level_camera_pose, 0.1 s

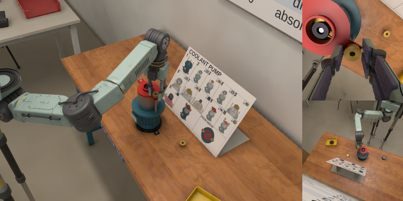R 21 827 935, 0 100 0, 90 0 -43, 32. Base. Camera 1809, 0 68 73, 100 0 0
R505707484500600500590500457032 B500500500

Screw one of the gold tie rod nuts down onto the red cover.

R505707484500600500600500505033
